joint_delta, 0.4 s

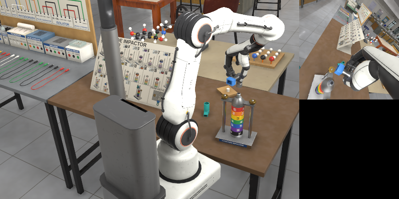R joints 7 7 103 13 88 -129, 537 73 302, 1 0 -100, 12 99 0, 19, tips 22 45 176, 34 85 178, 10 86 178, -14 60 80, -31 59 72. Torso joints 513. Base. Camera -704 -715 1083, 57 63 -52, 71 -70 -7

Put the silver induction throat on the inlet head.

R526508459356702284485t502516495i499491497m499492497r500500500l501500501 B500500500
